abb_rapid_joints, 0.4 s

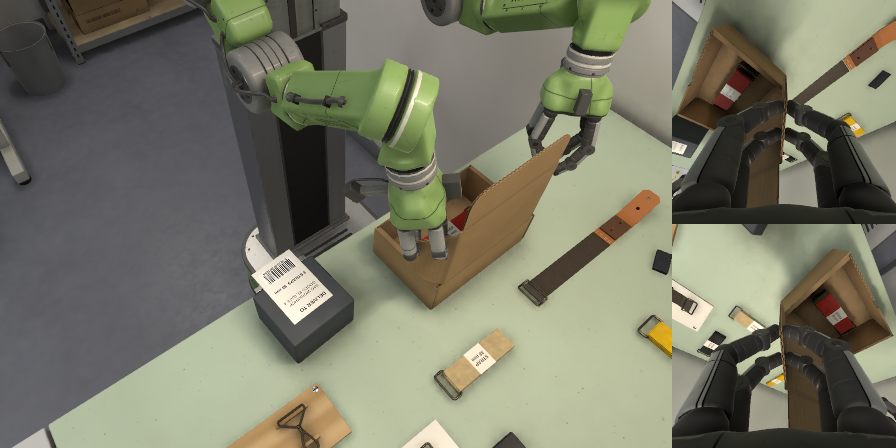R joints 0 -12 48 85 135 144 -8, 501 -149 191, 18 19 -97, -73 69 0, 0, tips 19 -9 145, 18 5 144, -18 6 145, -18 -7 144. L joints -6 -8 43 88 133 144 -4, 502 112 191, 18 -18 -97, 73 68 1, 0, tips 18 7 146, 18 -7 145, -18 -8 146, -18 5 146. Torso joints 847. Base. Camera 741 -480 785, -47 34 -81, 60 80 -1
T_ROB_R: MoveAbsJ [-0.2,-11.6,48.2,85.1,134.7,143.8,-8.1], vmax, fine, tool0;
T_ROB_R: g_MoveTo 0.0;
T_ROB_R: Set_thumb [18.6,-8.9,144.8];
T_ROB_R: Set_index [18.4,4.6,143.7];
T_ROB_R: Set_middle [-18.4,6.5,144.8];
T_ROB_R: Set_ring [-18.4,-6.9,144.4];
T_ROB_L: MoveAbsJ [-6.1,-8.5,43.3,88.1,132.8,144.3,-3.7], vmax, fine, tool0;
T_ROB_L: g_MoveTo 0.0;
T_ROB_L: Set_thumb [18.5,6.6,146.0];
T_ROB_L: Set_index [18.4,-6.5,145.3];
T_ROB_L: Set_middle [-18.4,-8.3,145.9];
T_ROB_L: Set_ring [-18.4,4.9,145.7];
Set_torso [847.5];
Set_base [0.0,0.0,0.0];

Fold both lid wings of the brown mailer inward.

T_ROB_R: MoveAbsJ [-4.4,-12.5,44.5,91.7,131.0,142.1,13.5], vmax, fine, tool0;
T_ROB_R: Set_thumb [18.6,3.4,138.5];
T_ROB_R: Set_index [18.4,-11.4,134.8];
T_ROB_R: Set_middle [-18.4,-13.6,133.7];
T_ROB_R: Set_ring [-18.4,11.7,134.3];
T_ROB_L: MoveAbsJ [-10.2,-9.1,39.6,94.4,129.2,142.5,17.8], vmax, fine, tool0;
T_ROB_L: Set_thumb [18.5,-9.9,137.4];
T_ROB_L: Set_index [18.4,12.6,134.4];
T_ROB_L: Set_middle [-18.4,14.6,133.3];
T_ROB_L: Set_ring [-18.4,-15.9,133.8];
Set_base [0.1,-0.1,0.0];
